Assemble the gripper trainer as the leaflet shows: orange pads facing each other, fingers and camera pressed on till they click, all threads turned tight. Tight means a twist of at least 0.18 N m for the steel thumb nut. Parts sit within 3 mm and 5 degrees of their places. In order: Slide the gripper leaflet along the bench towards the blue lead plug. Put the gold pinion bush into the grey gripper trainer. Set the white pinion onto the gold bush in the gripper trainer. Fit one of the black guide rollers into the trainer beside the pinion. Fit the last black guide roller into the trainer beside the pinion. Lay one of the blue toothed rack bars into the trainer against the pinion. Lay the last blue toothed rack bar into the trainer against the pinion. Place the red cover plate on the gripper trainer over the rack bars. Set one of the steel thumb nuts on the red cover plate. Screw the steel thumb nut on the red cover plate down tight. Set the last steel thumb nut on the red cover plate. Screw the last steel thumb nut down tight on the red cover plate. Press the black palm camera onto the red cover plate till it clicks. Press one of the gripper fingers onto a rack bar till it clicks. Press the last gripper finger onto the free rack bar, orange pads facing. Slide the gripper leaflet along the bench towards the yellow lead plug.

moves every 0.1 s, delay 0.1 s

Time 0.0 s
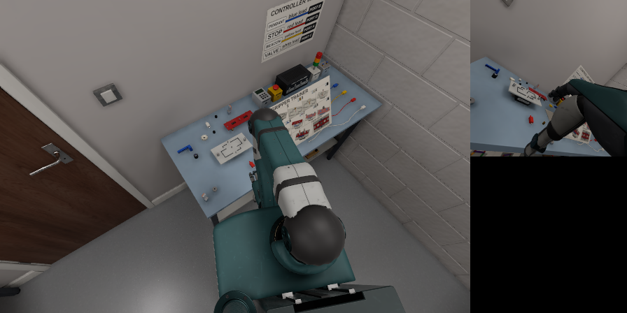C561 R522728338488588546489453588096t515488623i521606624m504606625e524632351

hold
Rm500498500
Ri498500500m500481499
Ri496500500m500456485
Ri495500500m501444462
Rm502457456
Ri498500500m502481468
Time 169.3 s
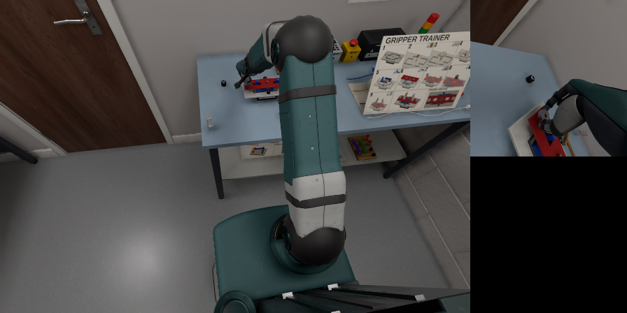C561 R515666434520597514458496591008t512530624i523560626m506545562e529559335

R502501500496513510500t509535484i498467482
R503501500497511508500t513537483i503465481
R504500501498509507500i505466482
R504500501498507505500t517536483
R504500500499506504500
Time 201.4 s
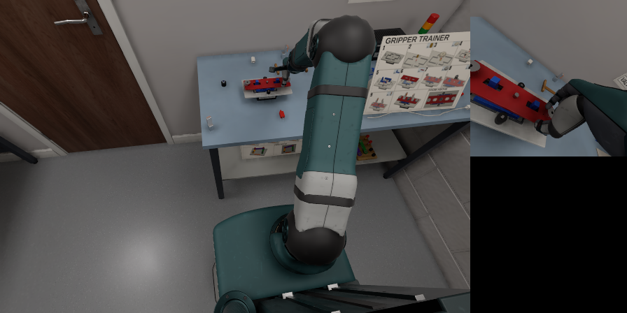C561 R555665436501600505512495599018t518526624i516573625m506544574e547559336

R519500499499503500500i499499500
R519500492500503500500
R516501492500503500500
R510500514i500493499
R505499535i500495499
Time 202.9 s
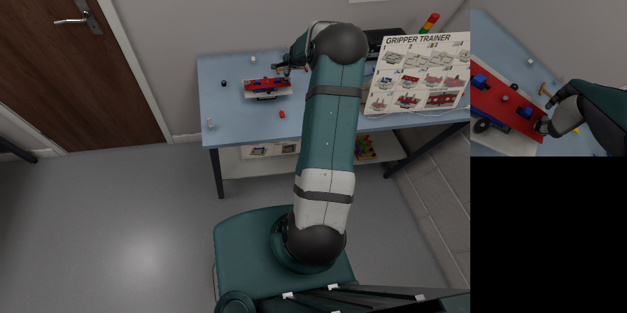C561 R558666441509599504501496600018t520524625i515571625m506544574e547563338

R497502498502481483500t497498500
R497501498504481483500t497496501
R497502497505482483500t496495501
R497502498506484484500t497496500
R498502499504490490500
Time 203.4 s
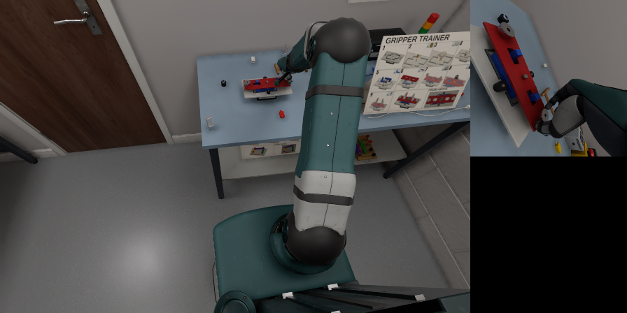C561 R558666439536591518465496593018t516524624i515571625m506544574e546561337

Rt500499500
hold
R500500500500500500500
hold
Rt501506500i500495500
R501500500
R501501500i500495500
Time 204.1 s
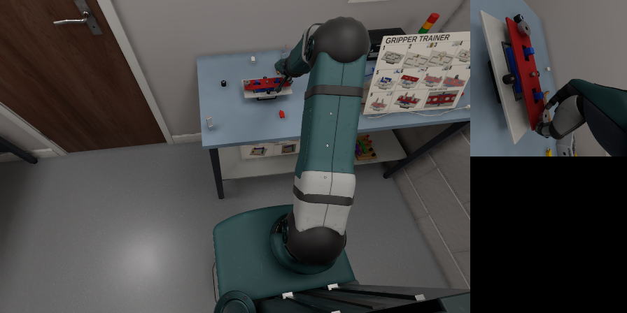C561 R558666439543587525456496590019t514523625i515570625m506544574e545560336

Rt500505500i500495500
Rt500505500i500495500
R500501500i500499500
Rt502512496i502487496m500500498
Rt503525490i504474489m500500497
Rt504530487i505469486
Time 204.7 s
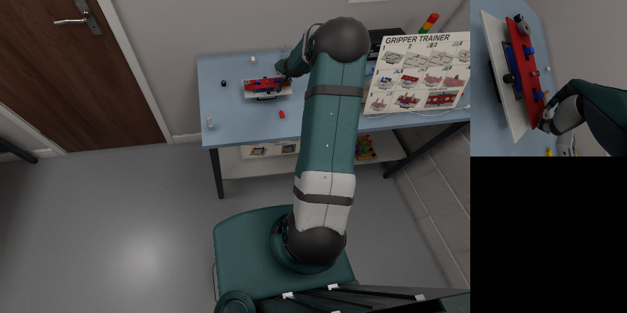C561 R559666439543587525456496590010t514529625i515565626m506544574e545560337

Rt504526490i505474489m500500497
Rt505529488i505472487m500500497
Rt505528489i504473488m500500497
Rt504521492i503480492m500500497
Rt504521493m500500497
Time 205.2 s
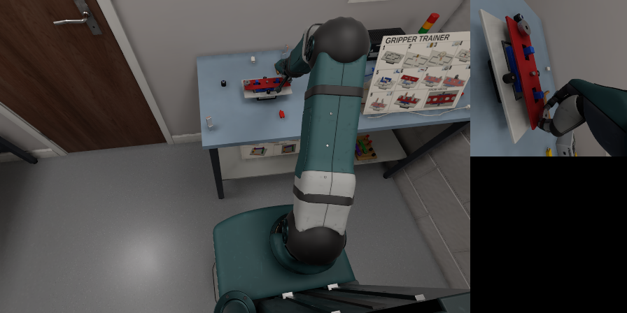C561 R558666439543587525456496590008t514530624i519562625m506544569e545561337

R500500500498503503500t504524491i501477490m500500497
R501500500497505506500t504518494i501483494m500500497
R502499501497506506500t505519494i502482494m500500497
R502499501497507506500t506523492i503479492m500500497
R502499501498507507500t507527490i504475490m500501498
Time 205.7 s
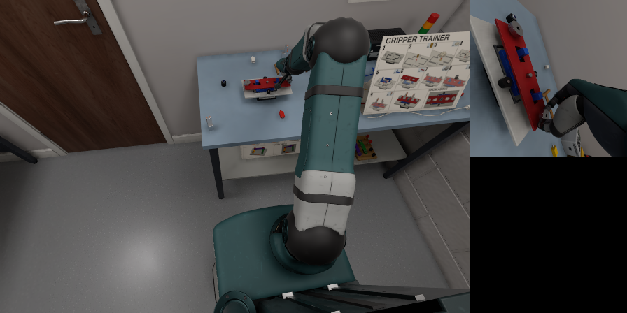C561 R559666439537591519463496593009t513530624i516563625m506544564e545561337

R502499501498507507500t507530488i504472488
R502499501498507507500t508534485i505469485
R503499500498508507500t509535484i505468484
R503499500498510509500
R503499501498513511500t511535484
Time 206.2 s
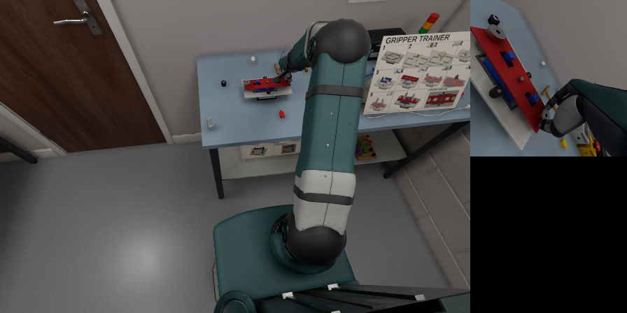C561 R559666439527596510478496597008t511530624i517562625m506545563e546562337

R504499500498514511500
R504499500498513511500
R504500500499511509500
R504500500500509507500t513535484
R503500499500507505500
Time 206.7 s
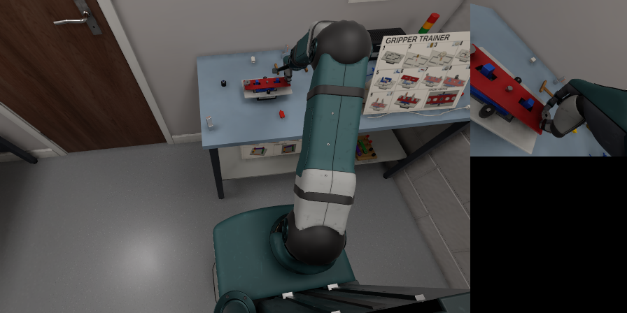C561 R559666439510599504501496600008t510530624i518562625m506545563e547563338

R503500499500506504500t514535483
R503500500500505503500
R502500499500503502500t515535483i504469484
R502500499500502502500
R502500500500502501500
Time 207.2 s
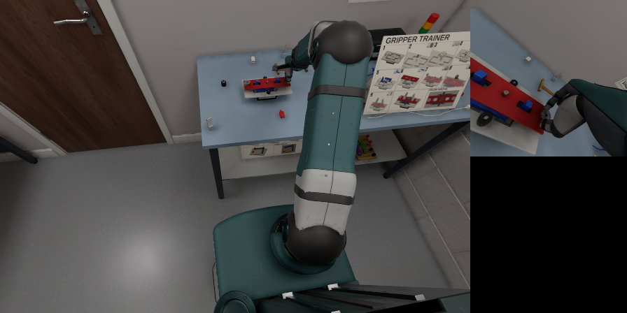C561 R559666439504600504509496600008t510531623i518562625m506545563e548563338

Rt516535484i505469485
hold
hold
R502500499500500500500t509519494i502483494
R502499499500499499500t500501500i501500500
